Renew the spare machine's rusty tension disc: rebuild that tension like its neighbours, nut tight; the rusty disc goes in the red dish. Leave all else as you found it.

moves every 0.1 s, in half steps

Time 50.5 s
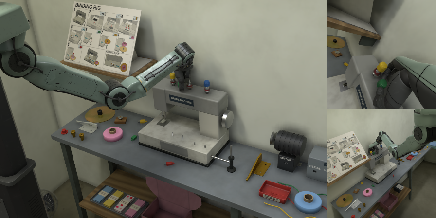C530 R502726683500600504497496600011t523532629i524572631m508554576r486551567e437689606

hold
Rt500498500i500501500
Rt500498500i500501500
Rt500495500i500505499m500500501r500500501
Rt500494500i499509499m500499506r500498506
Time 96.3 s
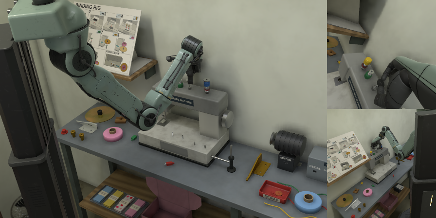C530 R513715675501600505505495600011t522535629i523576631m508554576r487552568e463708595

R500534500
R500538500
R499532498t500505498i501494498
R500518500t500502499i500498499
Rt500499500i500501500
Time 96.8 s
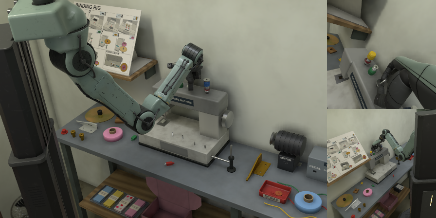C530 R513723675501600505505495600011t522535629i523576631m508554576r487552568e461710593

hold
Rt500498500i500501500
Rt500496500i499504500m500499505r500498504
Ri499505499m500498509r500499506
Rm500498509r500499506
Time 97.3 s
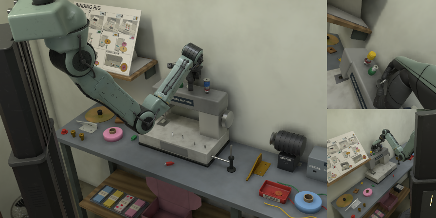C530 R513723675501600505505495600016t522531629i523581630m508552583r487551572e461710593

Rt501500500m499500507r500499506
Rm499500505r500498505
Rr500498504
Rm500500502r500499503
hold
R499498498
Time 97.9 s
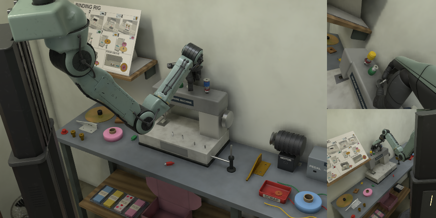C530 R513723675501600505505495600017t522531629i523582630m508552589r487548580e461710593

R499490498
R500476500
R500456500
R505438497
R525432484
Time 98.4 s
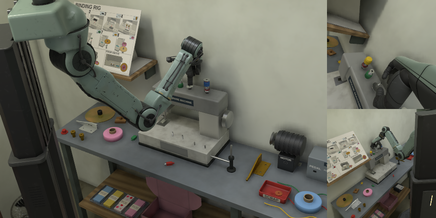C530 R514714675501600505505495600017t522531629i523582630m508552589r487548580e464707596

R549438468498500501500
R569462455
R576488451
R558506461
R533514477
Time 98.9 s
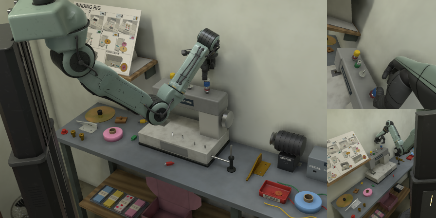C530 R530705664500600505505495600017t523531629i523582630m508552589r487548580e476701594

R513512490
hold
hold
R501508502
R501514502
